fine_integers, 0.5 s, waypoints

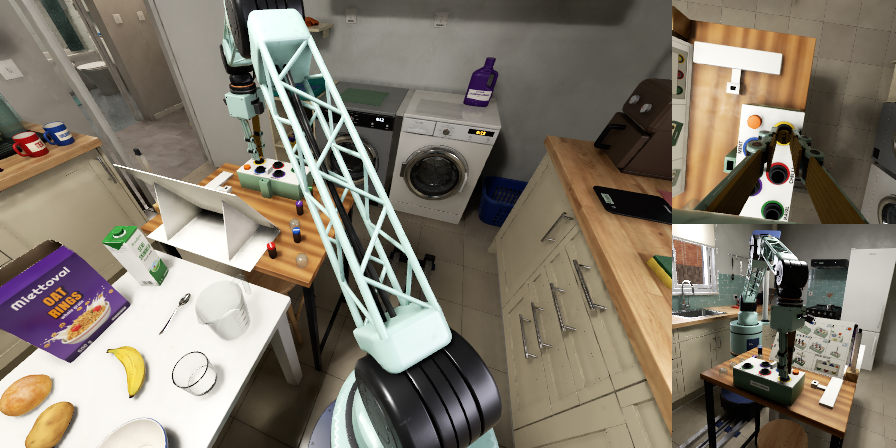R 978 -309 125, 0 1 -100, 42 -91 0, 24. Base. Camera 39 152 659, 52 -51 -69, -70 -71 0
97772,-30857,12513,-30611,-6825,-20,2422,0,0,0

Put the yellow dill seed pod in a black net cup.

97773,-30858,11863,-30624,-6826,-47,1986,6,-5,-1
